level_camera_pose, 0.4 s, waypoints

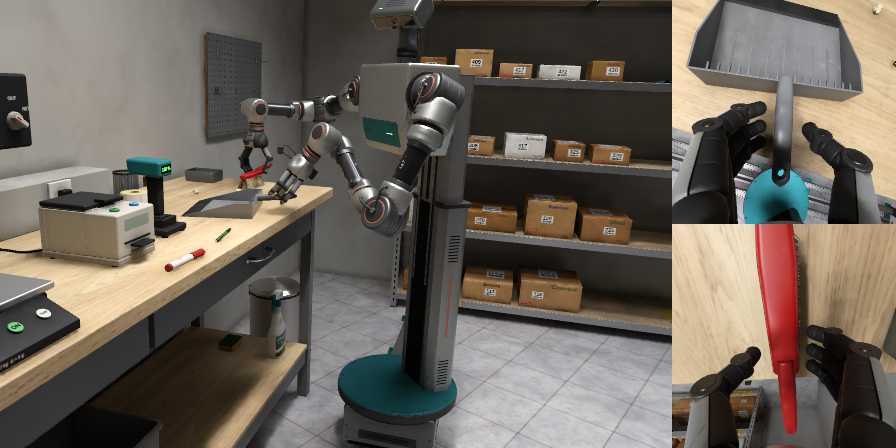R -301 338 2224, 0 100 0, -96 0 26, 52, tips 0 -37 145, 23 34 147, 0 34 147, -23 34 147. L -168 344 1779, -61 79 11, 0 -13 99, 41, tips 0 30 145, 23 -28 147, 0 -28 147, -23 -28 147. Base. Camera 1306, 1 24 97, 100 -4 0
R425585806500600500404500526052t500500500i500500500m500500500r500500500 L458586695439579511500487599041t500500500i500500500m500500500r500500500 B500500500

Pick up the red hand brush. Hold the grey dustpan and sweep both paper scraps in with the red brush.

R425586806500600500404500526037t500509500i500492500m500492500r500492500 L458588695439579511500487599025t500491500i500508500m500508500r500508500
